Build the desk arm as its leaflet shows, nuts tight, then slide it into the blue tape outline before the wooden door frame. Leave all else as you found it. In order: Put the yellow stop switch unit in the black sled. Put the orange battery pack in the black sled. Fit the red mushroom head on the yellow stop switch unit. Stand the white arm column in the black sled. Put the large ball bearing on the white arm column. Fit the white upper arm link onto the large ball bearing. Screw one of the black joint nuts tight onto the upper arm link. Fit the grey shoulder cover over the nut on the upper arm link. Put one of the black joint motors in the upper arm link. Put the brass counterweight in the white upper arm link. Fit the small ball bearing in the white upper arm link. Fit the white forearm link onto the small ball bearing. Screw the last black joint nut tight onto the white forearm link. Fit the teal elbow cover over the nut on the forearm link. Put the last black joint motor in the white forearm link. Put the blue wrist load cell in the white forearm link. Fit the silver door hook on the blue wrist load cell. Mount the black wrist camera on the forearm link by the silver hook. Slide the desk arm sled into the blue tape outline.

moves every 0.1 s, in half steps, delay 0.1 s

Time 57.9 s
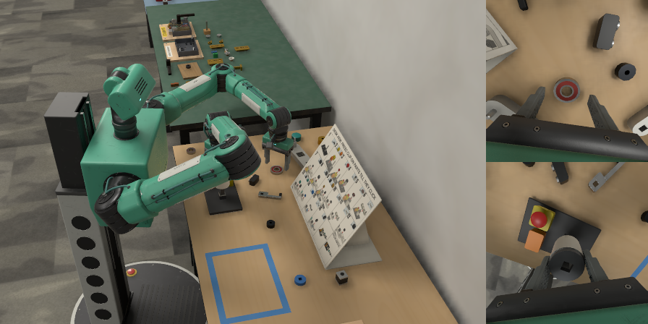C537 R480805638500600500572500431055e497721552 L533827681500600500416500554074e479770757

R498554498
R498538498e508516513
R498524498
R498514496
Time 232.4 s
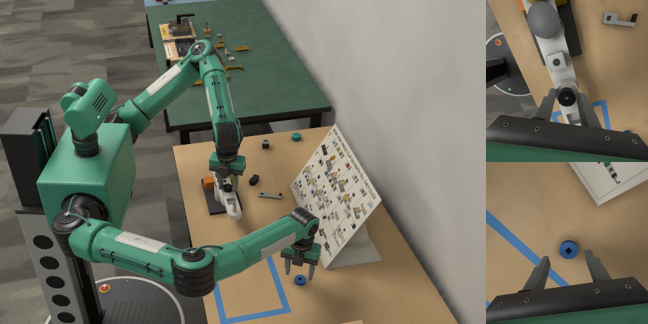C537 R542825541500600500595500468060e470757484 L487796609499600502597501474029e466718696

L498498500
hold
L498498500500524500500
L498498500500568500500e513522505
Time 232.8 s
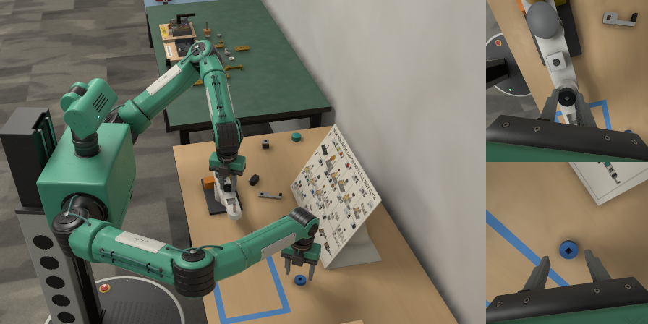C537 R542825541500600500595500468060e470757484 L487796609499600502596501471028e466718696

L498498500500598502500
L498500500500608502500e517534508
L498500500500606502500
L498498500500606502500
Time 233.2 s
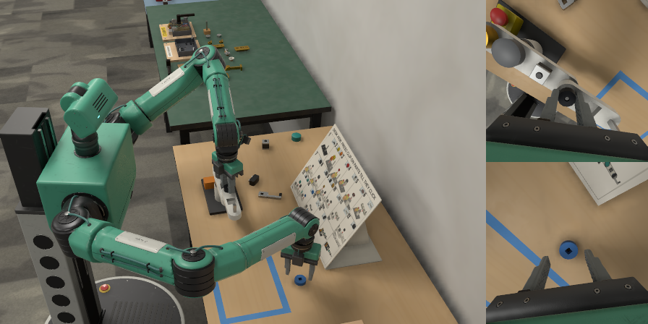C537 R542825541500600500595500468060e470757484 L487796609500600502552502415028e469723698

L498498500500608502500e516534502
L498500500500608502500
L498500500500608502500e512528503
L498498500502606502500
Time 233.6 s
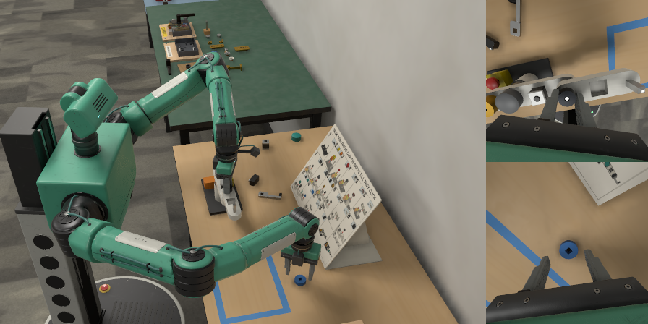C537 R542825541500600500595500468060e470757484 L487796609500600501462501408028e473732700

L498498500502606502500
L498500502502608502500e512528499
L498500502500608502500
L498500502500608502500
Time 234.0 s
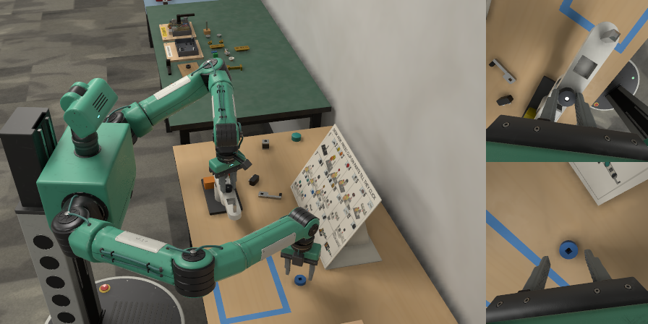C537 R542825541500600501595500468060e470757484 L487796609500600502411501455028e474737700

L498500502502584502500e508518497
L500500500502542500500
hold
hold
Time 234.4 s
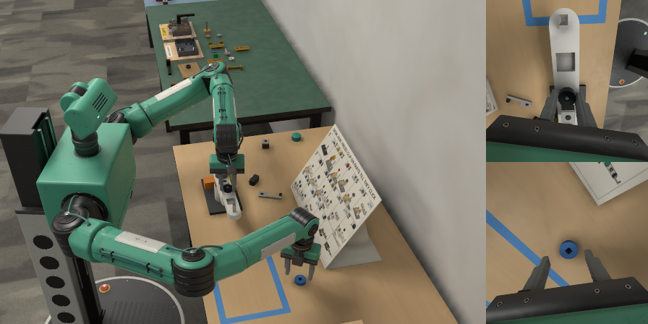C537 R542825541500600500595500468060e470757484 L487796609500600502400500501029e476740700

L500498500500500500511
hold
hold
hold
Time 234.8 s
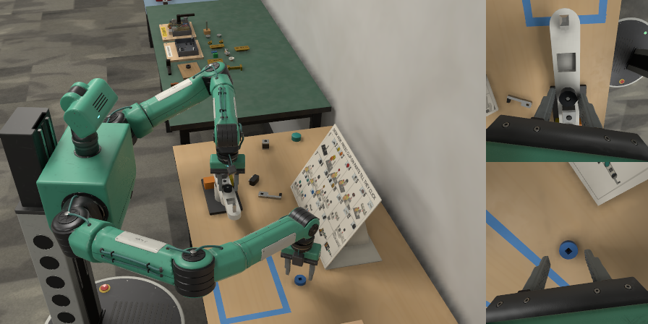C537 R542825541500600500595500468060e470757484 L488796609499600502400499501040e476740700

hold
hold
L501482506
L506464515
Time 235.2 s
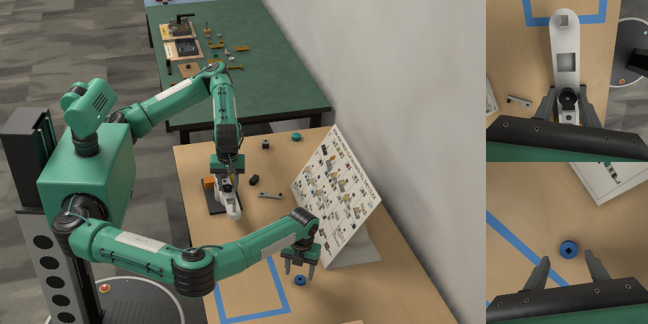C537 R542825541500600500595500468060e470757484 L488796609499600503400499501040e476740700

L516462538
L531470563498502500500
L541486580e469514560
L546502589500500500507e465518562
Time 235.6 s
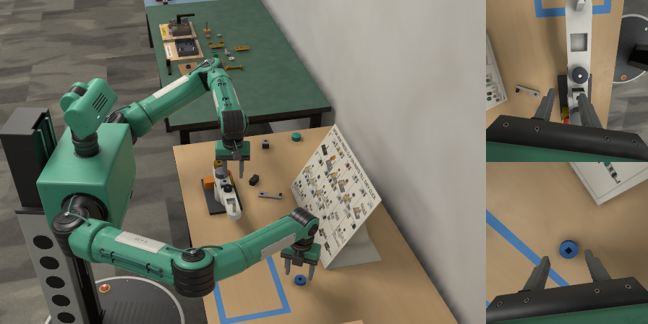C537 R542825541500600501595500468060e470757484 L493788619499600501400499502040e472740707

L547510591e466526558
L547514591500502498506e468530552
L549518591e467528548
L546522589500500500506e470528542
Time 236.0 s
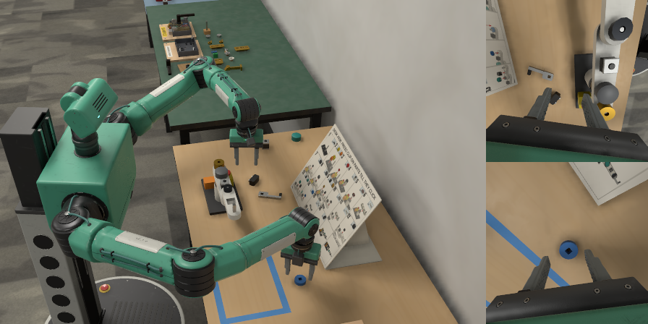C537 R542825541500600500595500468060e470757484 L506792642500600501400500503053e461746723

L546522589e474526535
L548524589502500498505e475524531
L546526589502502498500e477522527
L546526587e480522522
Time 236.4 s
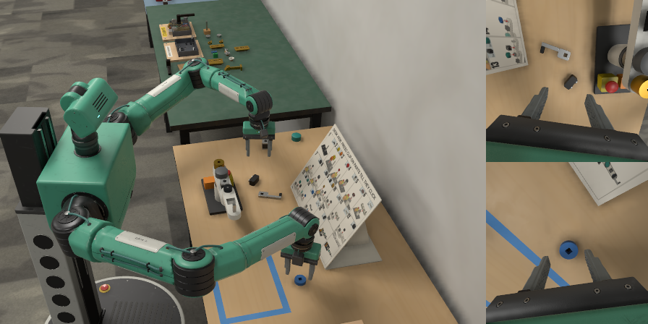C537 R542825541500600500595500468060e470757484 L516797659500600501400500503064e456750730

L546526587e484520518
L546528587e487518513
L546528587500500498500e493516509
L546528585
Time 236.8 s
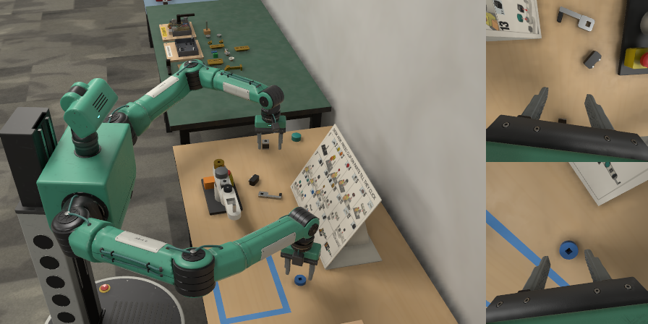C537 R542825541500600500595500468060e470757484 L527803679500600501400500504064e452755735

L546528585
L546528585500502500500
L548530587
L548530583e515510488
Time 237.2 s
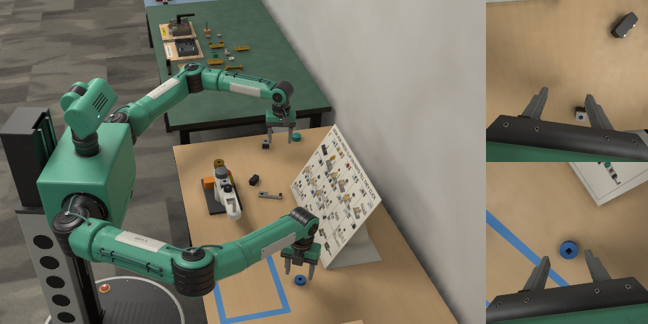C537 R542825542500600500595500468060e470757484 L539811702499600500400499505064e452760736

L546530583e520506484
L546528585
L546528583500502498500
L545526577
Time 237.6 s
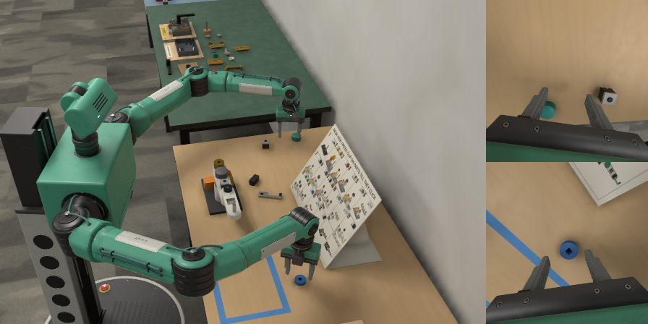C537 R542825542500600500595500468060e470757484 L550819721499600499400499506064e456762732

L538522566
L530516551
L522510534
L514504521
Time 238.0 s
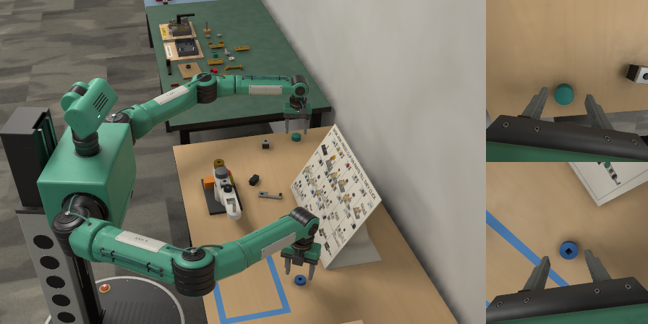C537 R542825542500600500595500468060e470757484 L557824734499600499400499506064e463766725

hold
L500498498
hold
L498496498
L498498498
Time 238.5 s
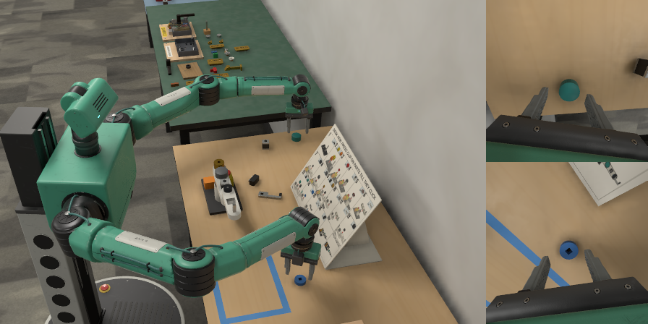C537 R542825542500600500595500468060e470757484 L558824735500600500400500506064e464766724

L494512499
L490524499502500500500
L490524501
L494518499
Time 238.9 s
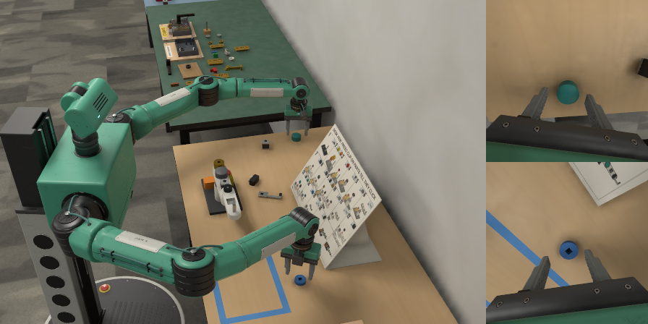C537 R542825542500600500595500468060e470757484 L557829735500600500400500506064e463768726

L498512496
L500506496
L498502498
Le506494495
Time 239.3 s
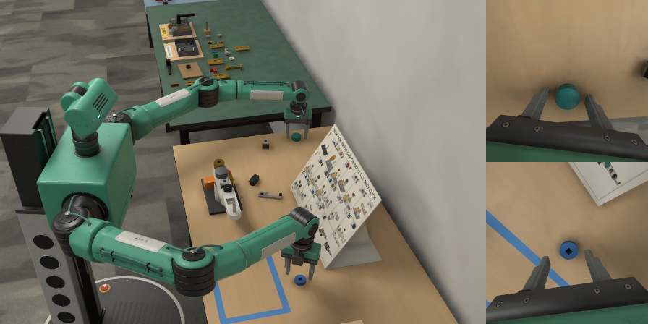C537 R542825542500600500595500468060e470757484 L557831735500600500400500506064e463769725

hold
L498494498500500498460
L498496498500500500460
L498496498500500500460
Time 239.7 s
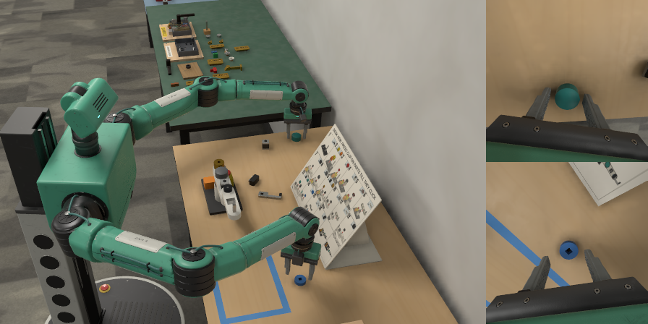C537 R542825542500600500595500468060e470757484 L557831735500600500400500506045e463768726

L498498496500500500461
hold
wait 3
L493478491500498500500
L488460481500492500500
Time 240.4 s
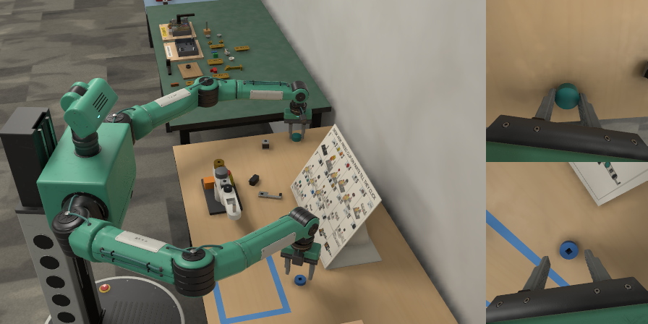C537 R542825542500600500595500468060e470757484 L557831735500600500400500506039e463768726

L475448461500484500500
L465446440500476498500e471472527
L457446422500470500500e472470523
L454448413498466500500
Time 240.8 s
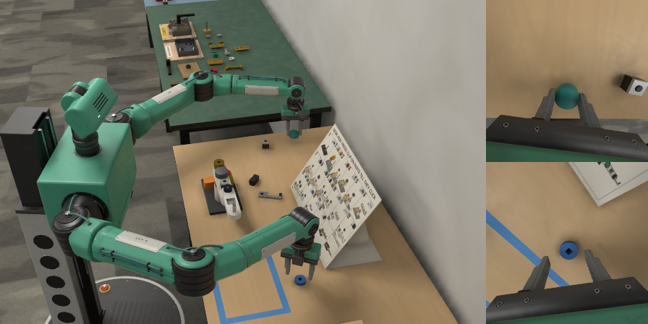C537 R542825542500600500595500468060e470756484 L552821727501600501400501494039e457764731

L452452411500464500500
L450454411500462500500
L449458407498462500500
L449462405498462500500e496480500
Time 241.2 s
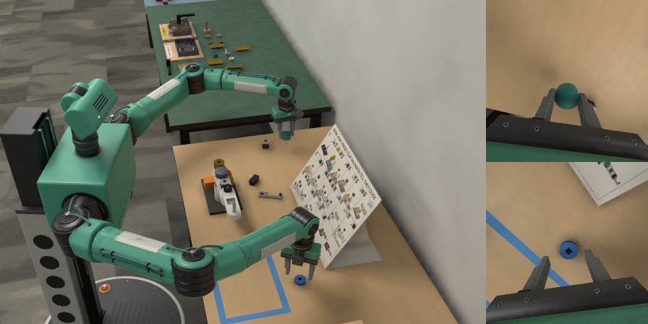C537 R542825542500600500595500468060e470757484 L540810706502600501407502464039e450759736

L451462407498464500500
L449462407498462502500
L449466409500462502500
L451468407500462500500e516482484
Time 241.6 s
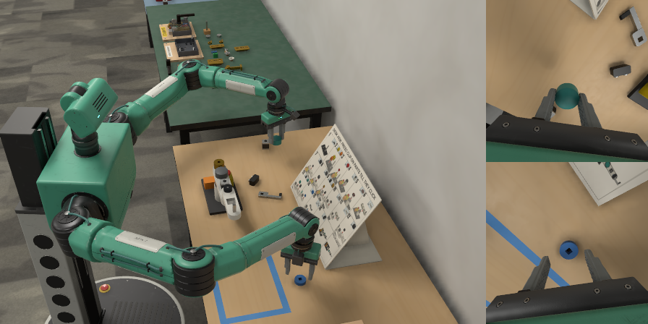C537 R542825542500600500595500468060e470757484 L530802686501600501421502439039e450755736

L451468407500464500500e520478480
L449470407498464500500e522478477
L449472407498462500500e525478473
L451472407500462500500e529476469
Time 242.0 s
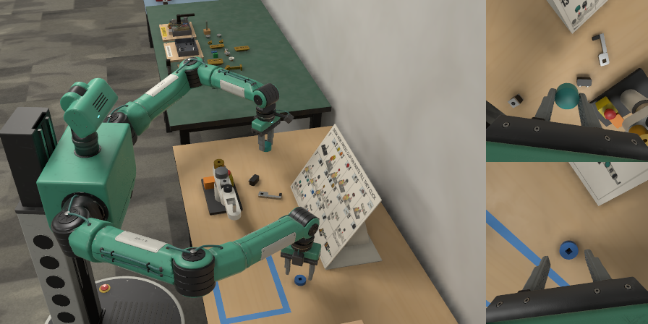C537 R542825541500600500595500468060e470757484 L520796669502600502438503421039e453751733

L451474407500462500500e532476464
L451476409500464500500e534474460
L449478409498464502500e533470456
L449478409498462500500
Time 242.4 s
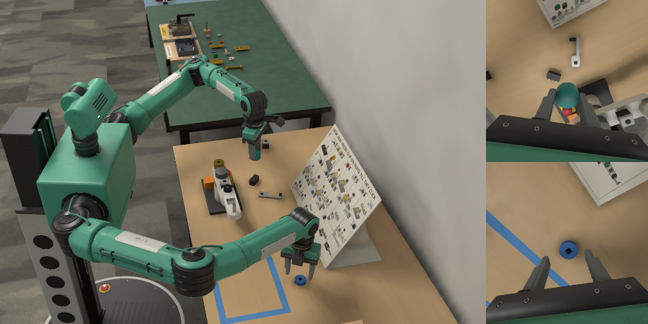C537 R542825541500600500595500468060e470757484 L508791646501600503466503406039e460743724

L449482409500462500500
L449484409500464500500
L449488409500464500500e533468438
L452494413500464500500e531468436
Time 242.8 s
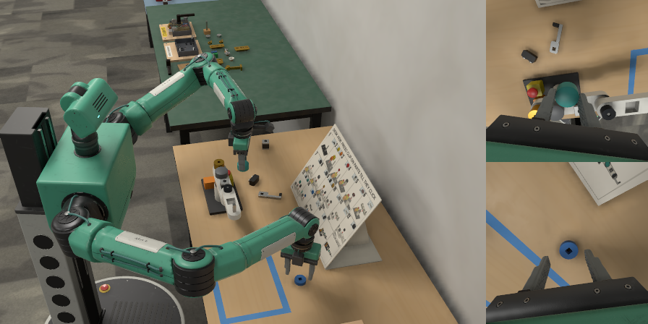C537 R542825541500600500595500468060e470757484 L497787626501600503494503400039e468736711

L459498424498468500500e526476443
L465502440498474500500
L475506459498482500500
L485506474500488500500
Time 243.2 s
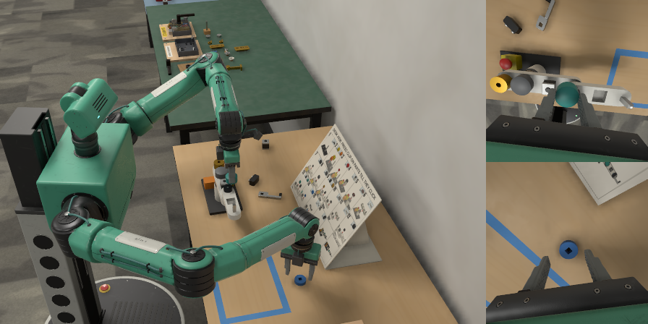C537 R542825541500600500595500468060e470757484 L489788611500600503517503401039e472731700

L490504487
hold
hold
hold
